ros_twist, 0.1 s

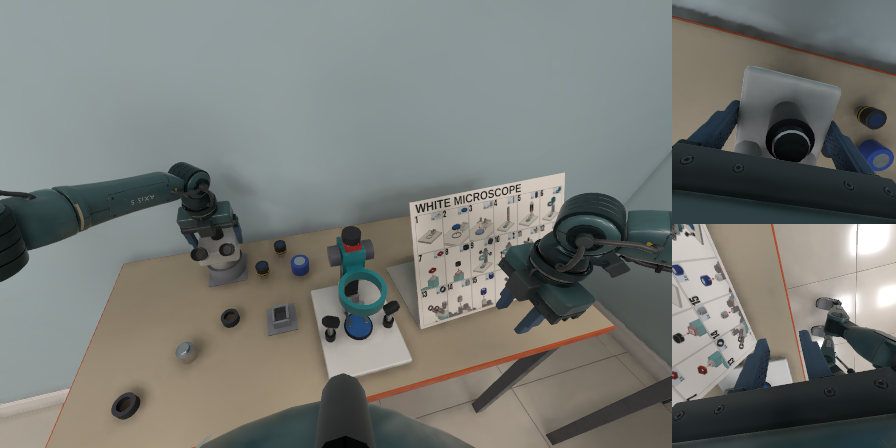R 372 -297 184, 0 1 -100, -96 -27 0, 37. L 609 318 108, 16 5 -99, 27 -96 -1, 96. Base. Camera 115 3 614, 75 2 -66, 2 -100 0

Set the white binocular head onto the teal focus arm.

right_twist: {linear: {x: 0.000, y: 0.000, z: 0.000}, angular: {x: 0.00, y: 0.00, z: 0.00}}
right_gripper: {position: 0.037}
left_twist: {linear: {x: 0.008, y: 0.005, z: 0.127}, angular: {x: 0.00, y: 0.00, z: 0.00}}
left_gripper: {position: 0.086}
cmd_vel: {linear: {x: 0.000, y: 0.000}, angular: {z: 0.00}}
